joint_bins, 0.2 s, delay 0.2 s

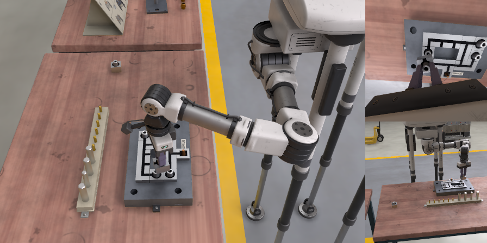R joints -92 92 78 115 -96 -100 142, 599 252 984, 0 0 -100, 26 -97 0, 19. Torso joints 645. Base. Camera 582 1038 1895, -4 -71 -70, -100 7 -1

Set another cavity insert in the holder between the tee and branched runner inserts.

136 125 135 136 133 133 131 0 128 128 128 128
